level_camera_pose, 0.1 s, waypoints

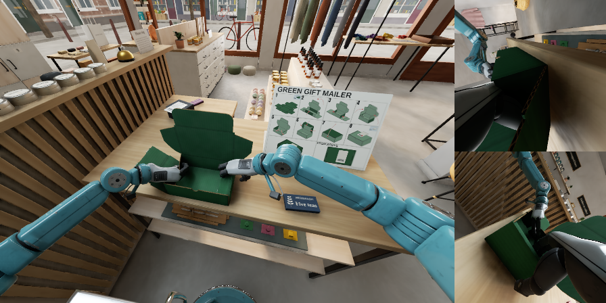R 22 462 331, -14 94 32, -96 -20 17, 53, tips 15 13 125, 21 82 125, 4 80 125. L -184 473 387, 17 51 84, -98 0 20, 0, tips 16 -41 124, 22 -54 125, 4 -52 125. Base. Head 8 45. Camera 1327, 0 71 71, 100 0 0
R505616333486594532404480517053t500500500i500500500m500500500 L454618347517551584402500520000t500500500i500500500m500500500 B500500500 E500500

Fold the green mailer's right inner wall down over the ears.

R505619334489595530403483518047t500506500i499500500m501500500 L454620346518550585402499521000t502478491i498514495m501508496 E498501
